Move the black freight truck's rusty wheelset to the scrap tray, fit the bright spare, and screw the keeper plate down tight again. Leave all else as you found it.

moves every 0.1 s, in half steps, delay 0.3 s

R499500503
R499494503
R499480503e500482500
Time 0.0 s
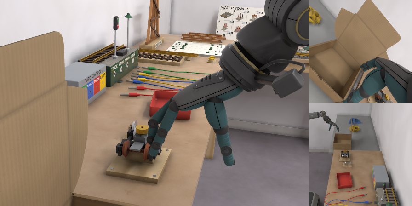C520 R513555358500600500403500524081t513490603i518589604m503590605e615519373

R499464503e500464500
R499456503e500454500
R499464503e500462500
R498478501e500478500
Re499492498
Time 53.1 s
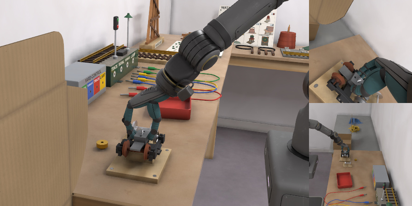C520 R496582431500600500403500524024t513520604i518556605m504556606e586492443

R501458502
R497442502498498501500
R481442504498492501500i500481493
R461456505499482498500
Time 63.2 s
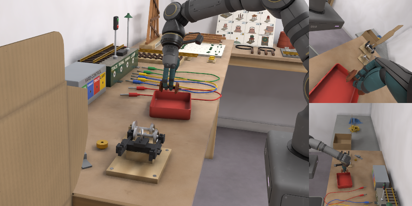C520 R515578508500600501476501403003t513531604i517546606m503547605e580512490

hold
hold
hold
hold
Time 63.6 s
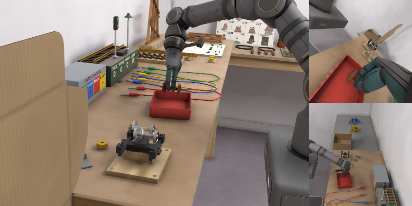C520 R518582519500600500475500403003t512531604i517546606m503547605e579518495

hold
R497498499
R497496499
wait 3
R501506497
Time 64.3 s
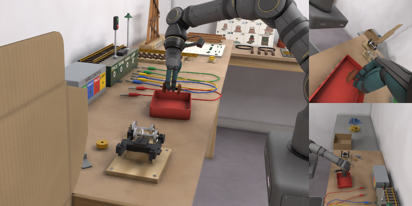C520 R517582519500600500475500403003t512531604i517546606m503547605e579518495

R501514495
R502530492499500498500
R502542492498500497500
R500548493
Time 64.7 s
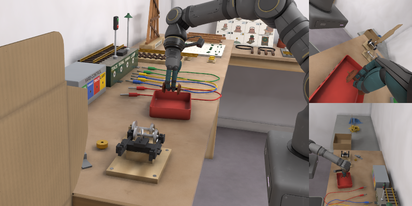C520 R517582519500600500475500403003t512531604i517546606m503547605e579518495

R500544496
R501534497
R500522500
R500512500
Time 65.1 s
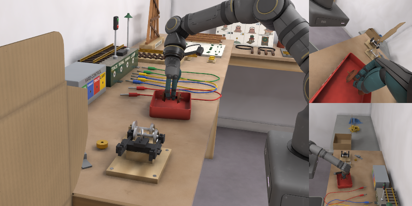C520 R518589517502600499475500403003t512531604i517546606m503547605e578520496

hold
R500500500
hold
hold
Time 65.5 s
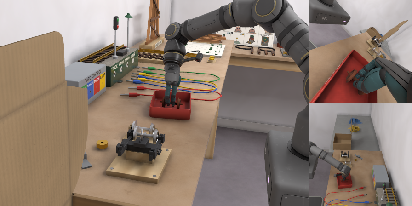C520 R518593517502600499475500403003t512531604i517546606m503547605e578522497

hold
Rt501508498i500493498m500497499
Rt500503499i500498499m500499499
Rt500499500i500501500m500501500
Rt500499500i500502500
Rt500498500i500502500m500502500
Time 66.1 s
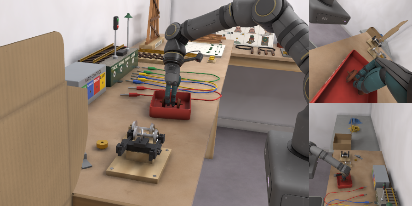C520 R518593517502600499475500403004t512530604i517546606m503547605e578522497

R500496500t500498500i500502500m500503500
R500478500t500496500i500506500m500505500
R498458497
R494442483t501498500
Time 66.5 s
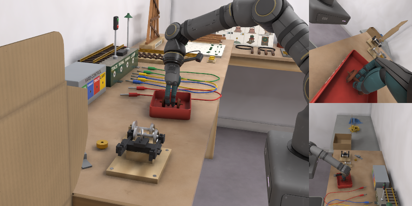C520 R518593517502600499475500403008t512528604i517548606m503549605e578522497

R485438464
R474446434
R463458408
R457474390501500502500
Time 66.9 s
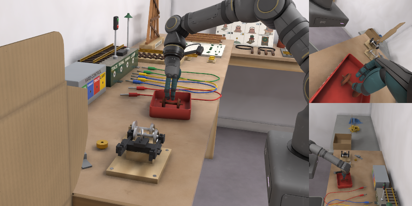C520 R517586516501600499475500403016t512525604i517554606m503553605e578519496

R456484384
R456494384i501500499
R455500382
R455506382
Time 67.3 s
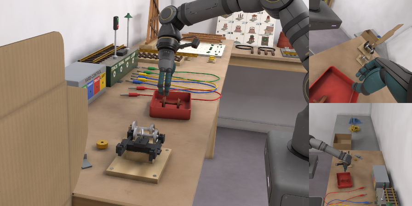C520 R511579500501600500475500403016t513525604i517554606m503553605e578512489

R456510384
R460516395499500503500
R465520411
R474522438
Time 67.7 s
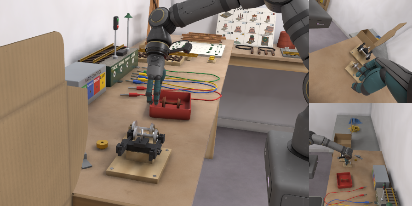C520 R504579482501600500475501403016t513525604i518554605m503553605e576507483

R483520461
R492514484
R499506494
hold
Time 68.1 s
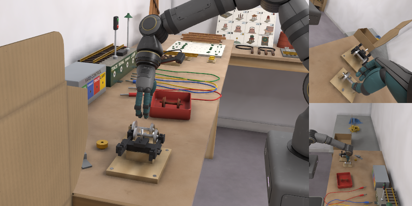C520 R497583465500600500475500403016t513525604i518554605m503553605e572507479

hold
hold
hold
hold
R501500502
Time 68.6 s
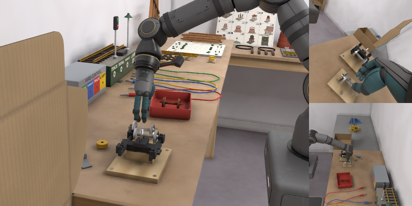C520 R497584463500600500475500403016t513525604i518554605m503553605e572507479

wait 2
R501512502
R503526501e497510514
R503534501
R500534500
R500526500
R498518501
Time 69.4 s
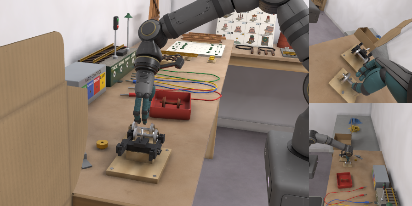C520 R497585464500600500475500403016t513525604i518554605m503553605e571508480

hold
R501504502
hold
hold
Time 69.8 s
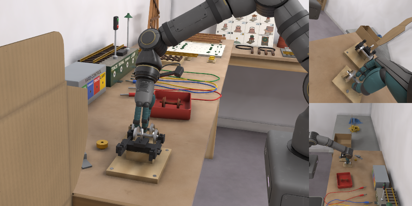C520 R497591464500600500475500403016t513525604i518554605m503553605e570510481

hold
R498498501t500502500i500499500m501497500
R497498499t500504500i500497500m501495500
Rm500495500
Rt500504501i500496501m500495500
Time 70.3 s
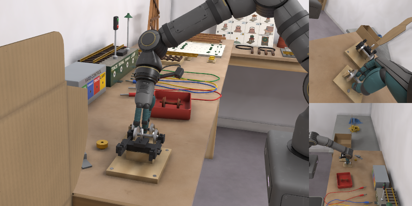C520 R497592464500600500475500403016t513525604i518554605m503553605e570510482

Rt500503501i500496501m500495500
Rt500504500i500495500m500494500
Rt500501499i500493499m500499499
Ri500493499m500500499
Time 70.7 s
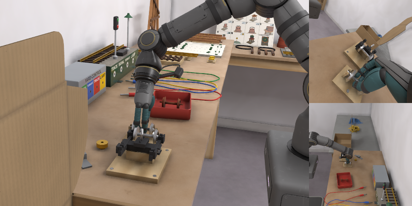C520 R497592463500600500475500403008t513529605i518551606m503548606e570510482

R501500502500498500500t500507498i499497499m500496498
R501498502t501512497i499495498m500494498
R501486502t502516495i499493496m500493497
R500470500
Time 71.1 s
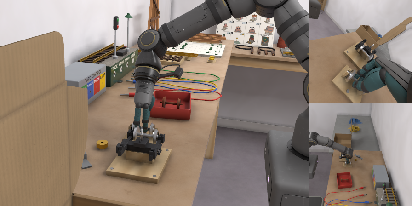C520 R497592463500600500475500403005t513529605i519546606m503547606e570510482

R499446487502500499500i499492497
R497430472506500499500t501514495
R496424439510500497500
R495432414514502496500
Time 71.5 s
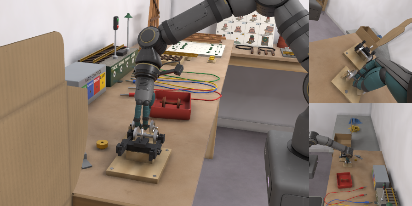C520 R497589463500600500476500403003t513531605i518547605m503546606e571510481

R493448392514502496500
R492464383516500495500
R491482377516500495500
R490496380514500496500
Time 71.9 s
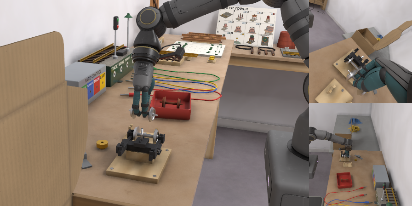C520 R497578455501600505476505403003t513531605i517547606m503546606e573504474

R492512390512500497500
R493524411509500499500
R497530441507500500500
R498528469t500513496m501495498
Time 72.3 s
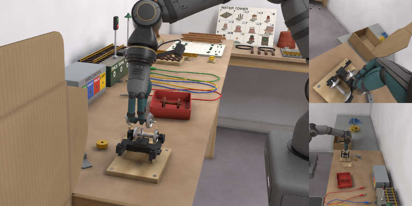C520 R495574432505599516476517404003t513531605i517547606m503546606e570501464

R500518488
hold
hold
hold
